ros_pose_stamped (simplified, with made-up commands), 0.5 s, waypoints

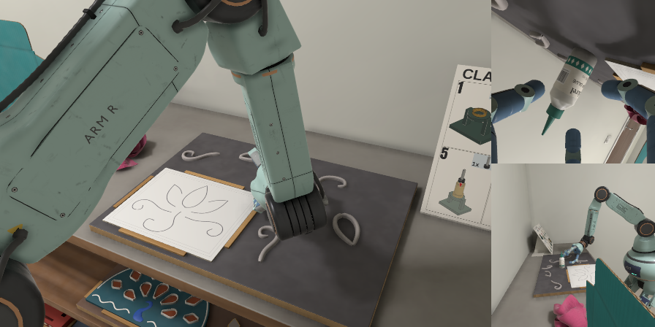R 489 -173 85, 87 32 -38, -35 94 -1, 65, tips 0 -41 146, 35 20 146, -35 20 147. Base. Camera -212 -310 575, 81 21 -54, 23 -97 -4
pose: {position: {x: 0.4888, y: -0.1731, z: 0.0849}, orientation: {x: -0.151, y: 0.816, z: 0.096, w: 0.550}}
gripper: {position: 0.0651}
thumb: {thumb_x: 0.0000, thumb_y: -0.0407, thumb_z: 0.1464}
index: {index_x: 0.0350, index_y: 0.0205, index_z: 0.1464}
middle: {middle_x: -0.0350, middle_y: 0.0202, middle_z: 0.1466}
base: {forward: 0.0000, left: 0.0000, turn_left: 0.000}

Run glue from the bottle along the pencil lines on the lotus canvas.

pose: {position: {x: 0.5255, y: -0.1571, z: 0.0758}, orientation: {x: -0.151, y: 0.816, z: 0.095, w: 0.550}}
gripper: {position: 0.0652}
thumb: {thumb_x: 0.0000, thumb_y: -0.0406, thumb_z: 0.1461}
index: {index_x: 0.0347, index_y: 0.0204, index_z: 0.1467}
middle: {middle_x: -0.0353, middle_y: 0.0198, middle_z: 0.1467}
base: {forward: -0.0001, left: -0.0001, turn_left: 0.000}
